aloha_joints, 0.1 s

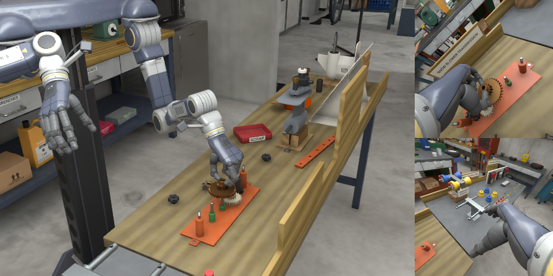R joints 60 91 -73 133 53 -102 122, 443 -220 324, 40 24 -88, 64 -77 8, 96, tips 15 -12 123, 21 106 124, 4 106 125, -13 107 122, -28 104 102. L joints -1 25 -11 91 0 -79 17, 560 117 97, 0 -9 -100, -100 -3 1, 6, tips 18 -33 107, 18 -62 109, 7 -45 63, -10 -43 56, -22 -42 51. Torso joints 595. Base. Camera 1270 -583 735, -66 60 -44, 68 73 -2
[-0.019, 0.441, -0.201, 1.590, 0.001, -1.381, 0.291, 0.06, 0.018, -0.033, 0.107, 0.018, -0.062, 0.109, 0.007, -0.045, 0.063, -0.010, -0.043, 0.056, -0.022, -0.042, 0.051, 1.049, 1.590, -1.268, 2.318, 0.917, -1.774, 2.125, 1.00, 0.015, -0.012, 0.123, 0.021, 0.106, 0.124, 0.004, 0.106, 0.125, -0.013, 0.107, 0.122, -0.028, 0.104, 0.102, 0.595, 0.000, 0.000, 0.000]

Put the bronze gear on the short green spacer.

[-0.019, 0.429, -0.202, 1.584, -0.005, -1.361, 0.293, 0.00, 0.021, -0.056, 0.092, 0.023, -0.038, 0.091, 0.007, -0.044, 0.063, -0.011, -0.044, 0.055, -0.022, -0.042, 0.051, 1.050, 1.589, -1.268, 2.319, 0.916, -1.774, 2.125, 1.00, 0.015, -0.012, 0.123, 0.021, 0.106, 0.124, 0.004, 0.106, 0.125, -0.013, 0.107, 0.122, -0.028, 0.104, 0.102, 0.595, 0.000, 0.000, 0.000]
